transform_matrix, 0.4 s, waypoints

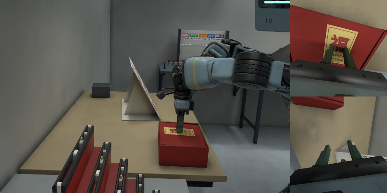R 536 -223 161, 60 13 -79, 77 17 62, 50. L 562 14 87, 1 0 -100, -2 -100 0, 29. Base. Camera 700 1131 484, 0 -97 -24, -100 -1 4
right matrix: -0.210 0.770 0.603 0.536 0.978 0.167 0.127 -0.223 -0.003 0.616 -0.788 0.161; gripper: 0.050
left matrix: 1.000 -0.020 0.007 0.562 -0.020 -1.000 0.000 0.014 0.007 0.000 -1.000 0.087; gripper: 0.029
base: 0.000 0.000 0.000

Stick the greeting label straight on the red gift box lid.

right matrix: -0.208 0.771 0.602 0.536 0.978 0.167 0.125 -0.222 -0.004 0.615 -0.788 0.161
left matrix: 1.000 -0.020 -0.003 0.542 -0.020 -1.000 -0.004 0.014 -0.003 0.004 -1.000 0.085
